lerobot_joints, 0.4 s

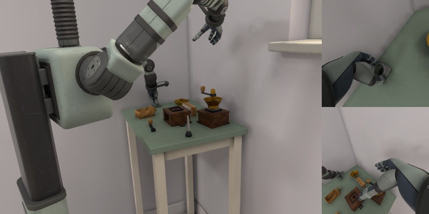R joints 145 33 44 91 14 -27 11, 573 -62 390, -9 75 -66, 100 5 -7, 81, tips 13 -10 103, 18 89 104, 3 90 105, -11 90 102. L joints 94 32 60 54 61 18 -3, 642 397 24, 9 -5 -99, -49 -87 0, 34, tips 13 -16 104, 20 -62 106, 5 -62 105, -8 -34 52. Torso joints 759. Base. Camera -209 -808 429, 57 77 -28, 79 -61 -7
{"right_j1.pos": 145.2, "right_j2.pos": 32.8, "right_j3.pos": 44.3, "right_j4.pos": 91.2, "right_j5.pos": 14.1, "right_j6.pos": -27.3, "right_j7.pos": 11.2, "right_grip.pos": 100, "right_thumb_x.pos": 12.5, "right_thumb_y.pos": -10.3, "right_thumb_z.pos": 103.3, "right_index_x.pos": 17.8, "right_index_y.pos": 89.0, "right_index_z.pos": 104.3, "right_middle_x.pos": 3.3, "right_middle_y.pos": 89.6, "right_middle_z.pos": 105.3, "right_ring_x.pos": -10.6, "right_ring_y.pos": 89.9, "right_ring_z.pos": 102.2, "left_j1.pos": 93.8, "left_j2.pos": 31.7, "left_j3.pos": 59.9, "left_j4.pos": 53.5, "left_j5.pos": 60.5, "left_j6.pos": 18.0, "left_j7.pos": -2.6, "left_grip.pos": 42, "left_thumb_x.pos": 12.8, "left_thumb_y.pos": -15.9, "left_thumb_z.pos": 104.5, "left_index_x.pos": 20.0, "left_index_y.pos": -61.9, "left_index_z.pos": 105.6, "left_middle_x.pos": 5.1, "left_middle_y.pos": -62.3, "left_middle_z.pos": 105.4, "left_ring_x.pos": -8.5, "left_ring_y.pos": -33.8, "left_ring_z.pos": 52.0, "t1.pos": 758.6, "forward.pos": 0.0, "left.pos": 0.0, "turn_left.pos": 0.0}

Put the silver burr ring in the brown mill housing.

{"right_j1.pos": 145.3, "right_j2.pos": 32.9, "right_j3.pos": 44.3, "right_j4.pos": 91.4, "right_j5.pos": 14.1, "right_j6.pos": -27.2, "right_j7.pos": 11.2, "right_grip.pos": 100, "right_thumb_x.pos": 12.5, "right_thumb_y.pos": -10.3, "right_thumb_z.pos": 103.3, "right_index_x.pos": 17.8, "right_index_y.pos": 89.0, "right_index_z.pos": 104.3, "right_middle_x.pos": 3.3, "right_middle_y.pos": 89.6, "right_middle_z.pos": 105.3, "right_ring_x.pos": -10.6, "right_ring_y.pos": 89.9, "right_ring_z.pos": 102.2, "left_j1.pos": 95.7, "left_j2.pos": 32.4, "left_j3.pos": 60.2, "left_j4.pos": 55.5, "left_j5.pos": 62.4, "left_j6.pos": 18.2, "left_j7.pos": -1.9, "left_grip.pos": 23, "left_thumb_x.pos": 13.8, "left_thumb_y.pos": -30.5, "left_thumb_z.pos": 101.6, "left_index_x.pos": 19.1, "left_index_y.pos": -54.0, "left_index_z.pos": 104.4, "left_middle_x.pos": 5.1, "left_middle_y.pos": -53.2, "left_middle_z.pos": 102.5, "left_ring_x.pos": -8.5, "left_ring_y.pos": -33.8, "left_ring_z.pos": 49.0, "t1.pos": 758.7, "forward.pos": 0.0, "left.pos": 0.1, "turn_left.pos": 0.0}
